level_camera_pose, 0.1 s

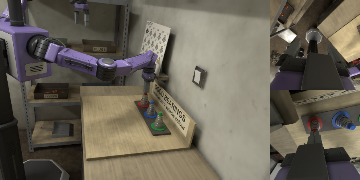R 122 491 1131, 2 100 1, 26 1 -96, 6. L -354 164 1438, 0 100 0, 78 0 -63, 94. Base. Camera 1481, 4 40 91, 99 -11 0
R531623533502600501526501404006 L412541610500600500578500437094 B500500500

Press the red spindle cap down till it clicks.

R531623533500600500526500404008 L413541610500600500578500437094
